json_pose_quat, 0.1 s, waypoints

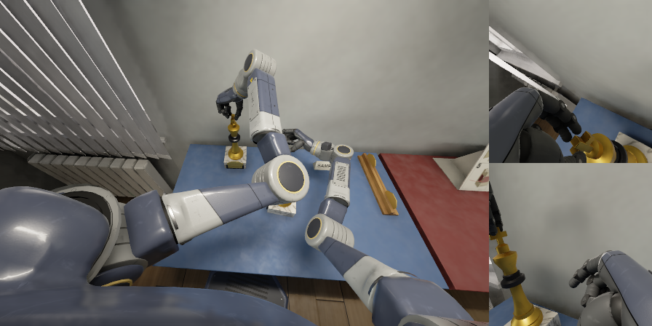R 611 4 959, -17 85 -50, 84 39 38, 39, tips 15 9 124, 15 84 125, 7 43 74, -10 40 66, -21 39 60. L 599 206 1073, 0 0 -100, -31 -95 0, 19, tips 15 -29 124, 24 -64 125, 6 -63 125, -10 -40 66, -21 -39 59. Base. Head 16 53. Camera 106 19 1475, 57 16 -81, 27 -96 0
{"right": {"position": [0.611, 0.004, 0.959], "rotation": [0.308, -0.384, -0.775, -0.396], "gripper": 0.039, "thumb": [0.015, 0.009, 0.124], "index": [0.015, 0.084, 0.125], "middle": [0.007, 0.043, 0.074], "ring": [-0.010, 0.040, 0.066], "little": [-0.021, 0.039, 0.060]}, "left": {"position": [0.599, 0.206, 1.073], "rotation": [0.001, -0.987, 0.158, 0.002], "gripper": 0.019, "thumb": [0.015, -0.029, 0.124], "index": [0.024, -0.064, 0.125], "middle": [0.006, -0.063, 0.125], "ring": [-0.010, -0.040, 0.066], "little": [-0.021, -0.039, 0.059]}, "base": [0.000, 0.000, 0.000], "head": [0.271, 0.934]}

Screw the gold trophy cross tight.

{"right": {"position": [0.611, 0.005, 0.959], "rotation": [0.307, -0.387, -0.774, -0.395], "index": [0.015, 0.083, 0.125], "ring": [-0.010, 0.040, 0.065], "little": [-0.022, 0.039, 0.058]}, "left": {"position": [0.600, 0.207, 1.063], "rotation": [-0.001, -0.997, 0.081, 0.001], "gripper": 0.011, "thumb": [0.015, -0.033, 0.124], "index": [0.024, -0.060, 0.125], "middle": [0.006, -0.058, 0.125], "little": [-0.022, -0.039, 0.060]}, "head": [0.268, 0.925]}
